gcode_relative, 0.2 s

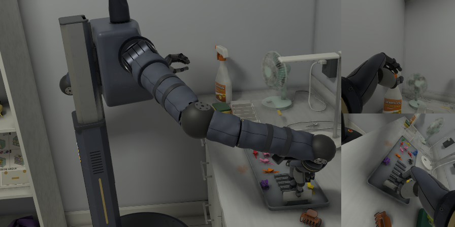R 421 -559 45, 0 0 -100, 25 97 0, 0, tips 15 41 124, 23 54 125, 6 54 124, -10 40 63, -21 39 57. L 354 242 231, 89 -43 -13, -32 -40 -86, 15, tips 15 -32 124, 21 -62 125, 4 -62 125, -13 -62 121, -28 -64 109. Base. Camera -164 -1438 753, 23 89 -39, 96 -28 -8

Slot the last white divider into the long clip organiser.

T1 G91 G1 X0.0 Y-0.2 Z9.8
T1 M100 (middle) 0.3 -1.4 0.9
T1 M100 (ring) 0.0 0.0 -2.3
T1 M100 (little) 0.1 1.0 -0.8
T2 G91 G1 X0.0 Y0.0 Z0.0 A0.0 B0.0 C0.0 S14.7
